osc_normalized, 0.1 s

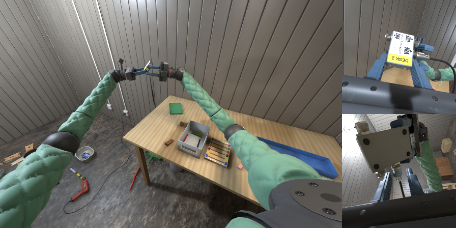R 916 -193 447, 23 96 16, 4 15 -99, 32. L 977 -183 431, -24 -96 16, -97 24 0, 50. Camera 150 -37 686, 74 -30 -60, -37 -93 0

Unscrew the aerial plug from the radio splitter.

[0.002, 0.004, 0.005, -0.120, 0.025, 0.000, 1.00, 0.005, 0.006, 0.006, 0.115, -0.019, -0.002, 0.28]
